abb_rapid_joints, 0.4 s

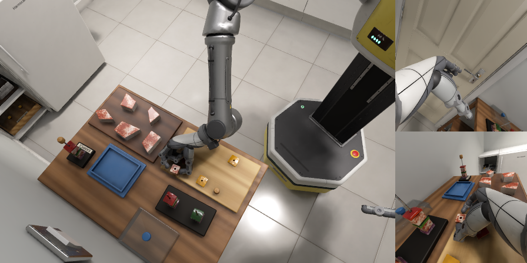R joints 95 36 -116 79 -140 56 -5, 808 -161 29, 63 34 -70, 48 -88 0, 19, tips 16 26 122, 17 76 124, 7 47 80, -11 44 71. L joints 18 17 -4 144 -3 -91 98, 582 282 240, 78 -51 -37, -55 -84 2, 104, tips 9 10 133, 25 -112 135, 7 -113 135, -11 -113 131. Torso joints 705. Camera 862 91 834, -22 -35 -91, -79 61 -5
T_ROB_R: MoveAbsJ [94.7,36.0,-115.8,79.5,-140.3,55.8,-5.4], vmax, fine, tool0;
T_ROB_R: g_MoveTo 19.3;
T_ROB_R: Set_thumb [15.6,26.0,122.2];
T_ROB_R: Set_index [17.3,76.0,123.9];
T_ROB_R: Set_middle [6.9,47.0,79.9];
T_ROB_R: Set_ring [-10.5,43.7,71.1];
T_ROB_L: MoveAbsJ [18.0,17.4,-4.1,144.5,-3.1,-91.0,98.2], vmax, fine, tool0;
T_ROB_L: g_MoveTo 103.7;
T_ROB_L: Set_thumb [8.8,9.9,133.1];
T_ROB_L: Set_index [24.9,-112.5,134.8];
T_ROB_L: Set_middle [6.5,-112.5,135.3];
T_ROB_L: Set_ring [-11.4,-113.2,131.3];
Set_torso [705.4];

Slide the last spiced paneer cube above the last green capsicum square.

T_ROB_R: MoveAbsJ [94.4,35.7,-115.8,79.2,-140.6,55.8,-5.1], vmax, fine, tool0;
T_ROB_R: g_MoveTo 8.1;
T_ROB_R: Set_thumb [17.1,34.0,122.3];
T_ROB_R: Set_index [18.4,67.8,123.9];
T_ROB_R: Set_middle [7.0,47.0,80.0];
T_ROB_R: Set_ring [-10.5,43.8,70.6];
